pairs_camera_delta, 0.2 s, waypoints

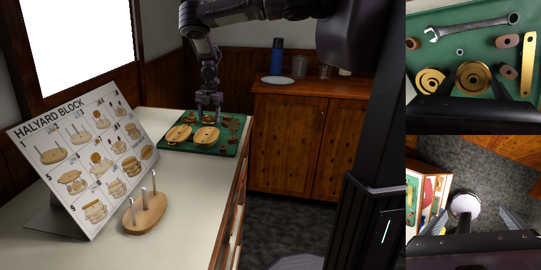R 559 -422 1203, 0 91 42, 98 -8 16, 110. L 27 -73 1282, 0 90 43, 88 20 -44, 70. Base. Camera 1371, 0 -91 -42

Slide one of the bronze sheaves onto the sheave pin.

R: position x=+1 y=+0 z=-1 rotation rx=+0.1 ry=+0.0 rz=+0.1 | L: position x=+0 y=-20 z=-9 rotation rx=+0.1 ry=-0.1 rz=+0.0 grip=-10 | base forward=+0 left=+0 turn_left=+0.0
